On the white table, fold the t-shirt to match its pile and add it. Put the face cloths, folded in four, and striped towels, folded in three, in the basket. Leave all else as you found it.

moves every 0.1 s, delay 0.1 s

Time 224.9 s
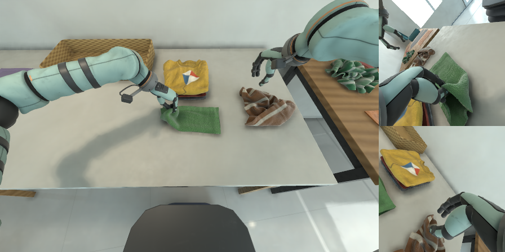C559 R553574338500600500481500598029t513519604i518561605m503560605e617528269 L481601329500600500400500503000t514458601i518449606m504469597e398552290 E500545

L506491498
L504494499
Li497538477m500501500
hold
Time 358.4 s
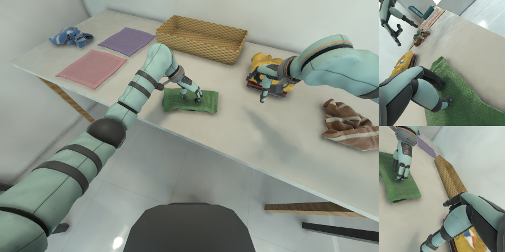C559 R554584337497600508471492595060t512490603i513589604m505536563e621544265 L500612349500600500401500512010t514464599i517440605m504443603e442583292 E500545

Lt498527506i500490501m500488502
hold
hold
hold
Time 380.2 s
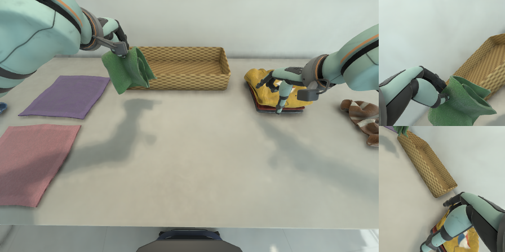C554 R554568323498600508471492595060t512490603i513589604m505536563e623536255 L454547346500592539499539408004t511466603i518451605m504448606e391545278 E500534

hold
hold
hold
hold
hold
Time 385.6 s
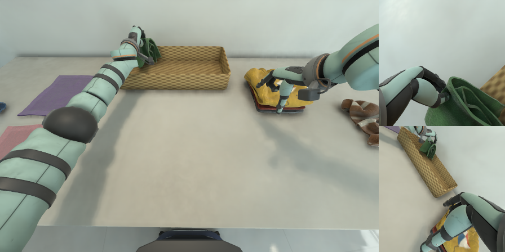C554 R554567322498600508471492595060t512490603i513589604m505536563e623535254 L448569415502559581499581441003t511465603i518451605m504448606e433562293 E500534

L498500490493500500500
L499501488493500500500
L499501487492500501500
L499501486492501501500e483493498
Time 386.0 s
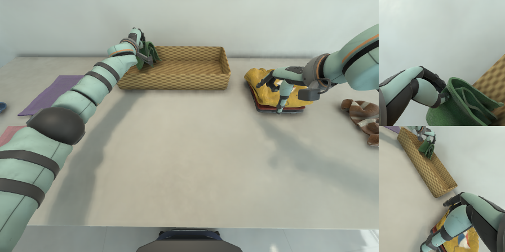C554 R554567323498600508471492595060t512490603i513589604m505536563e623535254 L448571411501568574498574432004t511466603i518451605m504448606e424561292 E500534

L499500485492500500500
L499500486492500499500
L500501488492500500500
L500501489492500500500
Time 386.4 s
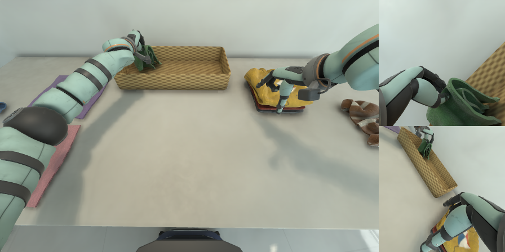C554 R554567323498600508471492595060t512490603i513589604m505536563e623535254 L447572406501575566498566425004t511466603i518451605m504448605e418560291 E500534

L500501490493500500500
L499500490493500500500
L500501490492501500500
L499501491492500500500
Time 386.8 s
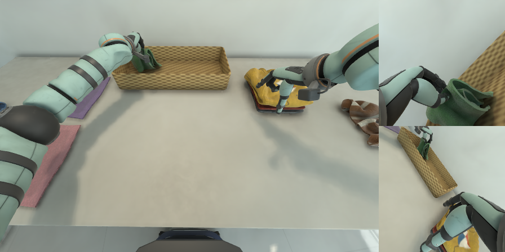C554 R554567323498600508471492595060t512490603i513589604m505536563e623535254 L448574402501583556498556417004t511466603i518451605m504449605e415557290 E500534

L499501491493500500500
L500501491493500500500
L499502491492500500500
L499502491492500500500
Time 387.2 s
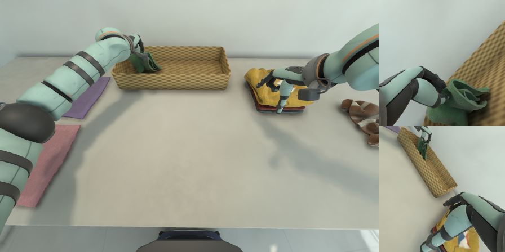C554 R554567323498600508471492595060t512490603i513589604m505536563e623535254 L447575398501589546498546411004t511467603i518452604m504449605e414556290 E500534

L500501491492500500500
L500501491493500501500
L499502491493500500500
L499502492492500500500
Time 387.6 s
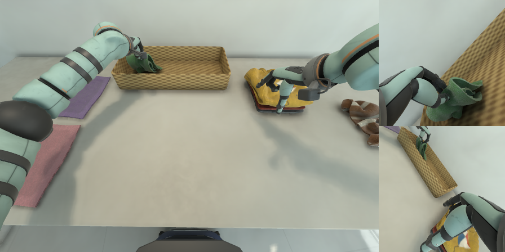C554 R554567323498600508471492595060t512490603i513589604m505536563e623535254 L447577395501593536497536407004t511467603i518452604m504449605e414555290 E500534

L499502492492500500500e505493503
L500503491492500500500
L499503491493500500500
L500502491493500500500
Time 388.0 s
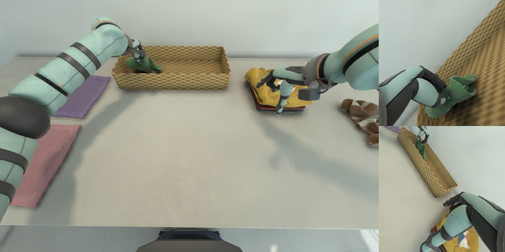C554 R554567322498600508471492595060t512490603i513589604m505536563e623535254 L447579391500597525497525403004t511467603i518452604m504450605e414552291 E500534

L500503492492500500500
L500503492492500500500
L500503491492500500500
L499504491493500500500
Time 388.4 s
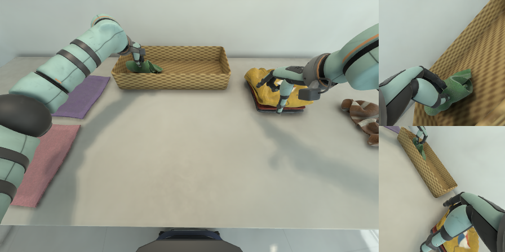C554 R554567322498600508471492595060t512490603i513589604m505536563e623535254 L447581388500599513497513401004t511468604i518453604m504450604e416551291 E500534

L500503493494500500500
L500503494494500500500
L499502494495500501500
L499500495497500501500
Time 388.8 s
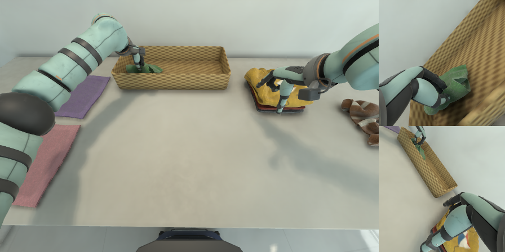C554 R554567322498600508471492595060t512490603i513589604m505536563e623535254 L447583385500600504497504400004t511468604i518453604m504450604e417551292 E500534

L499499497
hold
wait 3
L500499499
hold
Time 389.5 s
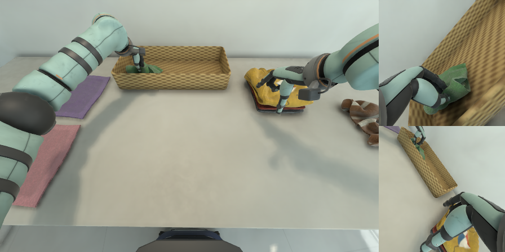C554 R554567322498600508471492595060t512490603i513589604m505536563e623535254 L447584385499600503497503400004t511468604i518453604m504450604e418551292 E500534

hold
hold
L498499498499502500500
L497500498498505500500
L495501498498509500500
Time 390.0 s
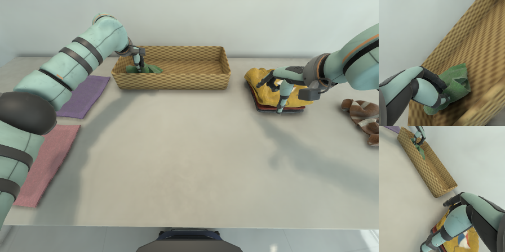C554 R554567322498600508471492595060t512490603i513589604m505536563e623535254 L447584385499600502495502400004t511468604i518453604m504450604e418551292 E500534

L493502498497512500500
L491503497496514500500
L490504498496515501500
L491503498496515501500
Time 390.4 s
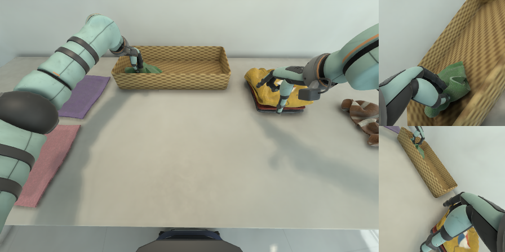C554 R554567322498600508471492595060t512490603i513589604m505536563e623535254 L444585385499600498479498402004t512468604i518453604m504450604e419551292 E500534

L493502497496513501500
L494501497497509501500
L496500496498507501500e529483504
L499499495t502482492e519489502
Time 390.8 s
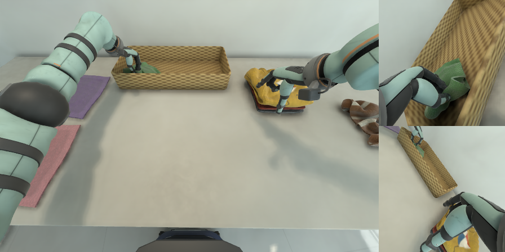C554 R554567322498600508471492595060t512490603i513589604m505536563e623535254 L441587385497600492459492409004t513468604i518453604m504451604e431544295 E500534

Le508497500
hold
hold
hold
